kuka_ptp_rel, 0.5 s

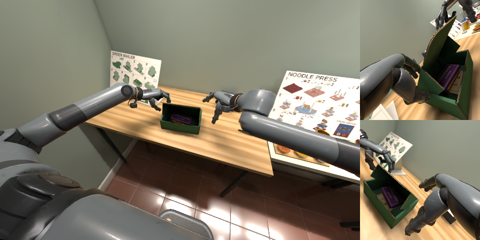R joints 64 61 -68 124 42 -43 68, 561 18 978, 10 35 -93, 85 46 26, 96, tips 17 -13 122, 29 104 124, 6 107 125, -13 40 67. L joints 13 75 -15 111 103 -36 -23, 587 269 922, 23 -36 -90, -72 57 -41, 49, tips 17 -14 124, 27 -80 125, 6 -79 125, -13 -40 66. Torso joints 597. Head 18 47. Camera 126 24 1352, 65 21 -73, 31 -95 0

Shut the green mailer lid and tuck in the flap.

R: PTP_REL {A1 16.68, A2 -9.76, A3 0.30, A4 1.44, A5 14.57, A6 -22.93, A7 1.46}
L: PTP_REL {A1 12.17, A2 -1.16, A3 -6.91, A4 -3.67, A5 -3.64, A6 -12.84, A7 -10.16}
L: GRIP(37.3)
L: SET_thumb({thumb_x -0.8, thumb_y -6.8, thumb_z -0.5})
L: SET_index({index_x 0.0, index_y 1.1, index_z -0.3})
L: SET_middle({middle_x 0.0, middle_y 4.5, middle_z -1.2})
L: SET_ring({ring_x 0.2, ring_y 0.3, ring_z -1.9})
SET_torso({t1 1.4})
